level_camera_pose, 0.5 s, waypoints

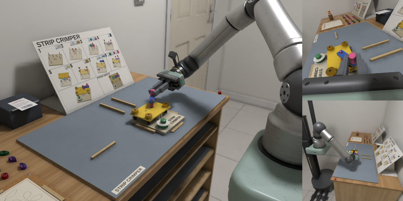R 16 400 929, -71 32 -63, -64 7 76, 17. Base. Camera 486, 1 43 90, 100 -1 0
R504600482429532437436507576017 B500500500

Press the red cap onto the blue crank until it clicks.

R504599482429533437436508576032
